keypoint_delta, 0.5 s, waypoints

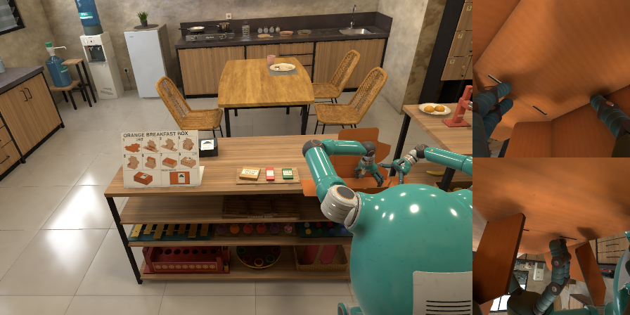R 681 975 1241, -80 55 -22, 35 13 -93, 126, tips 0 -97 129, 12 96 133, -12 96 133. L 623 992 1267, 25 95 20, -70 3 71, 100, tips 0 59 146, 12 -58 146, -12 -58 147. Base. Camera 1813, -3 54 84, 100 6 0

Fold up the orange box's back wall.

R488511475512474550439459532t500499500i500488509m500488509 L500513500504501495496500499t500497501i500498500m500500500 B500500500
